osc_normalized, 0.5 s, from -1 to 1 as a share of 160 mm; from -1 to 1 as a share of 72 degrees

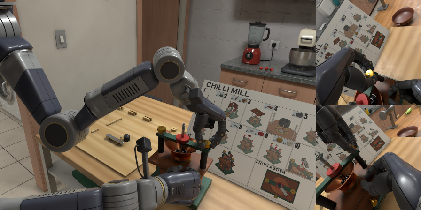R 512 -36 987, 44 80 -41, 88 -47 1, 0, tips 19 34 124, 17 55 124, 6 44 73, -10 40 64, -21 40 58. L 571 -34 1063, 0 0 -100, -100 9 0, 14, tips 21 -32 124, 23 -60 125, 6 -62 124, -10 -40 59, -21 -40 54. Base. Camera 270 -473 1392, 31 86 -40, 94 -33 3

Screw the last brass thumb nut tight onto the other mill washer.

[0.000, 0.000, 0.000, 0.000, 0.000, 0.000, 0.93, 0.000, 0.000, 0.000, 0.000, 0.000, 0.000, 0.000, 0.000, 0.000, 0.000, 0.000, 0.000, 0.000, 0.000, 0.000, -0.002, -0.010, -0.001, 0.002, 0.003, -0.099, 1.00, -0.008, 0.001, 0.002, 0.000, 0.000, 0.000, 0.002, 0.006, -0.001, 0.000, -0.003, -0.006, -0.003, -0.008, -0.015, 0.000, 0.000, 0.000]
